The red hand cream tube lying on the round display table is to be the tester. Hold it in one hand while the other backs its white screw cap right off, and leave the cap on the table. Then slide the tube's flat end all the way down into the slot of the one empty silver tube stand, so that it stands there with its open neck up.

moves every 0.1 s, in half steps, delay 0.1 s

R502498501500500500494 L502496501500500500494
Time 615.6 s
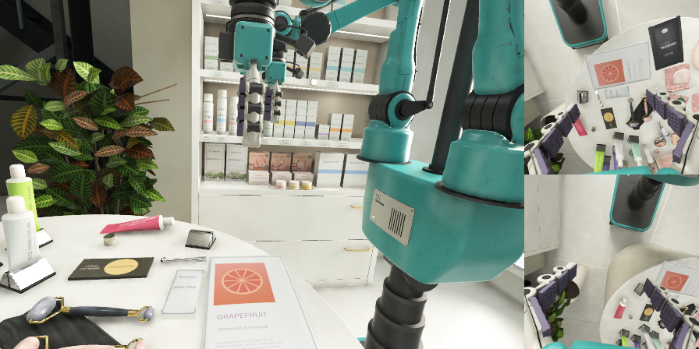C514 R506509453500600500516500401116e601405473 L494513358500600500516500401116e589411379

R492504493 L502496501500514500500
R475512482499500502487 L502496501500536500485
R449526466 L502498501500564500500
R422540452499500504494 L502498501500592500491
R405550439499500504500 L502498501500610500500
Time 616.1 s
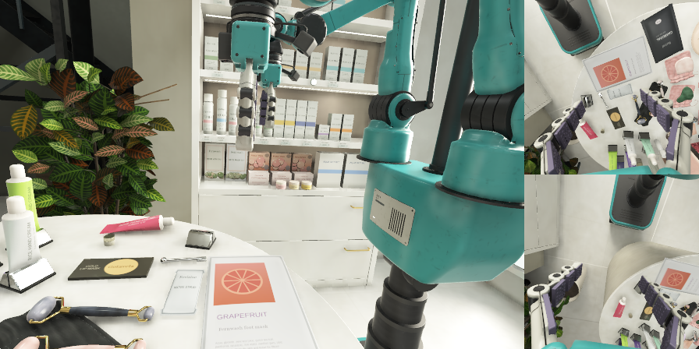C514 R501512450499600500516500401100e597406472 L494513358500600500494500400098e589411379

R397556434500500506495 L502498501500620500490
R395558431500500506500 L502498501500624500500
R394560430499500508494 L504496501500626500490
R393562432497500507500 L504496500500626500500
R393562432497500507494 L502496501500626500491
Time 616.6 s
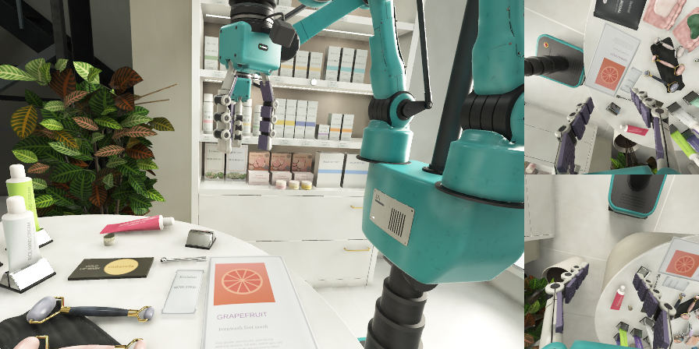C514 R480524436496600500516501401085e573411464 L494513358500600500422500437072e590410379

R395564433497500507500 L502498501500626500500
R395564433497500507494 L502498501500626500491
R397566434 L502498501500626500500
R398568436499500508500 L502496501500626500493
R400572437499500508500 L502496501500618500500
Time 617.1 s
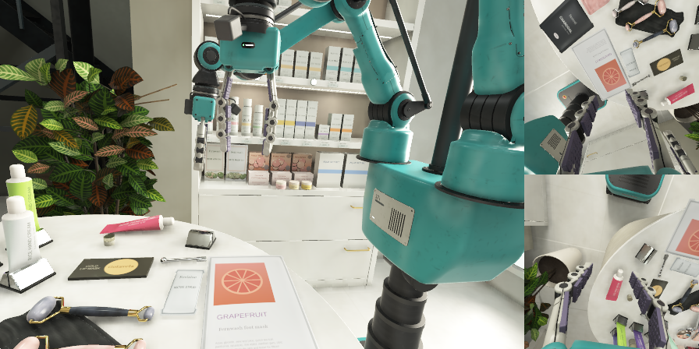C514 R456539421492600499516500401072e549428453 L494513358500600500404500528045e590410379

R402576438499500508500 L504496501500608500500
R412576444497500507500 L504496501500582500500
R426572453 L504496501500550500500
R447562465498500506500
R467552479
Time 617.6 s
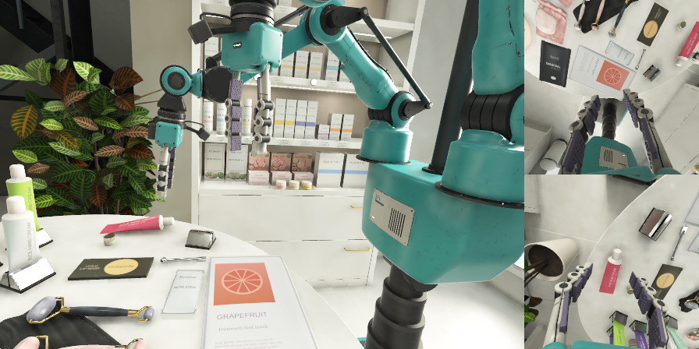C514 R440553411489599498516500401072e537443447 L494513358500600500430500571046e590410379

R483536489
hold
hold
hold
hold
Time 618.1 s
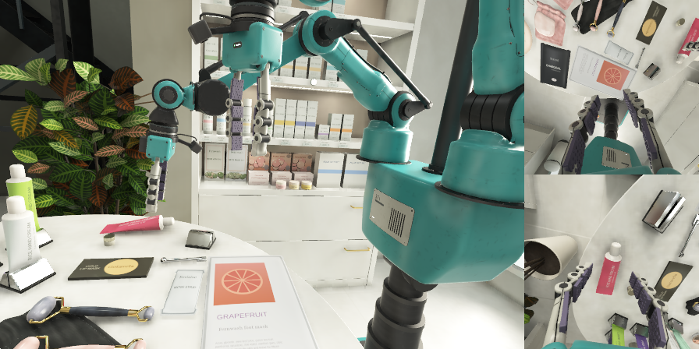C514 R437560409487599498516500401072e533450445 L494513358500600500431500573046e590410379

hold
hold
R504494501
L503494503
R504494501
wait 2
R501496503
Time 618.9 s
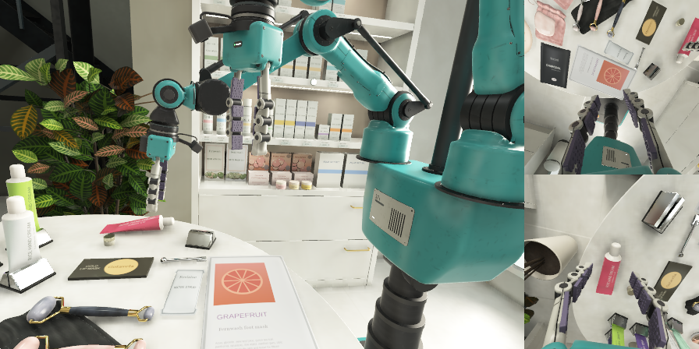C514 R437559409487599498516500401072e533450445 L494513358500600500431500572046e590410379

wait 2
R497520501
R494544500500500500495
R492562499
R492564499500500500486
R496554500
R497540501
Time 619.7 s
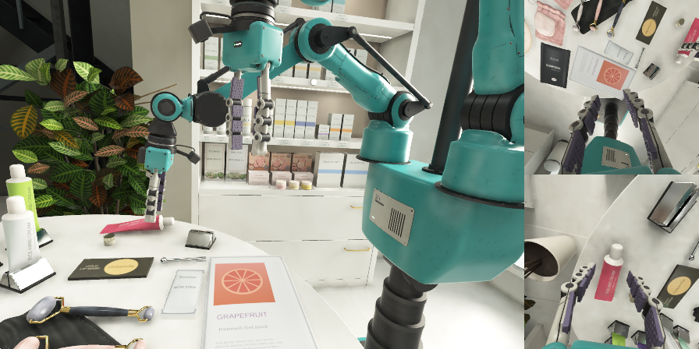C514 R436568409487599498516500401057e530456444 L494513358500600500431500572046e590410379

R499522502
hold
hold
R502498501500500500476
hold
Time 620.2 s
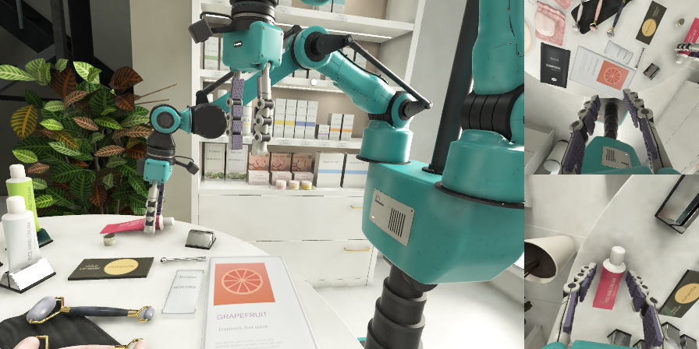C514 R435573409487599498516500401058e528460443 L494513358500600500431500572046e590410379

hold
hold
hold
hold
hold
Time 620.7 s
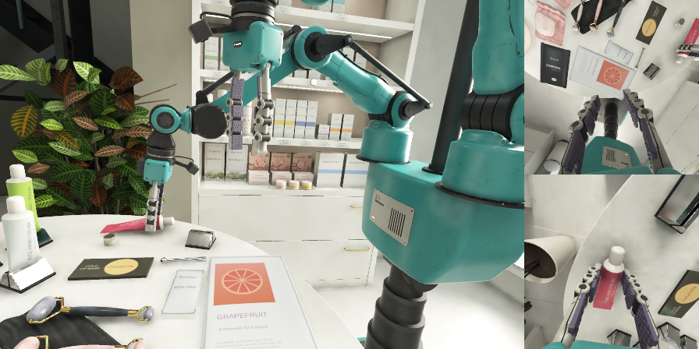C514 R435573408487599498516500401037e528460443 L494513358500600500431500572046e590410379

hold
R505478498499502497500 L499496504500502500500
R510458491496506492500 L494494504500504500500
R518436479492512482500 L488494508500508500500
R526424469487518472500 L483492511500510500500
R536420462485522465500 L481492512499512502500
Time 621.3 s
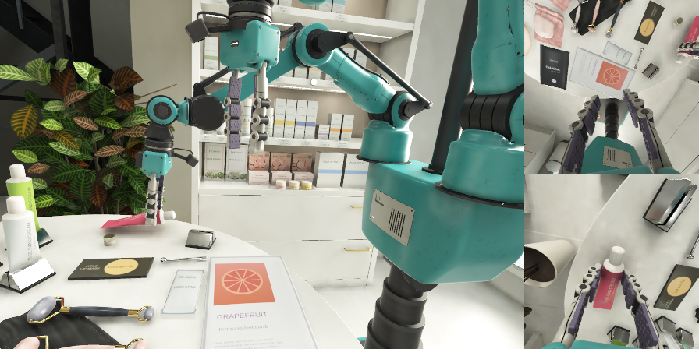C514 R437567406493600496512497401037e529458444 L493512359500600500433500574046e589411379

R539422457483524460500 L481492512499512502500
R548428452484526458500 L480492514499512502500
R554432447484526458500 L480492514500512500500
R557436444483526460500 L478494513500512500500
R560438443483526460500 L479494511500512500500
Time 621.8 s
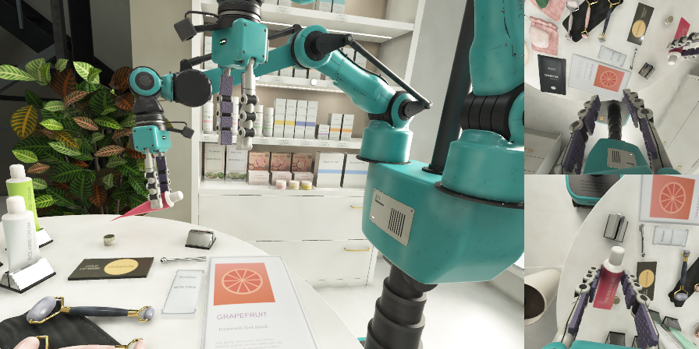C514 R445553397519597485492486401037e528459444 L488512361500600500440500580046e587411379

R562444442481526459500 L479494511502512501500
R566448443481526459500 L481494512502512501500
R566452443482524457500 L481496512500512500500
R565456445484524458500 L481496512499512502500
R561462446484524458500 L480496514499512502500
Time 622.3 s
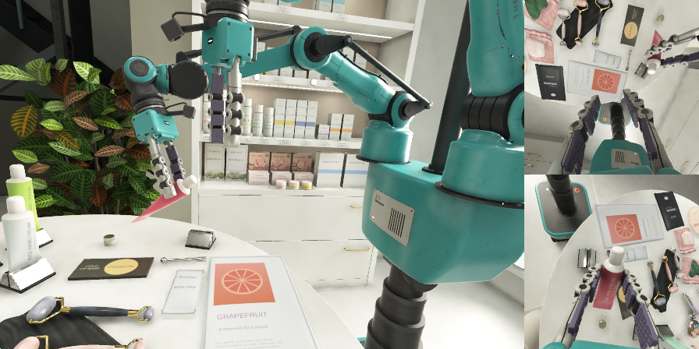C514 R457543385540586469470480407037e528460443 L484511363500600500446500584046e583413379

R559466450483526460500 L481498512499512502500
R556470453481526459500 L481498512500514500500
R553474456481526459500 L481500512500514500500
R544478461482526457500 L481500512500512500500
R539482465484526458500 L481500512500512500500
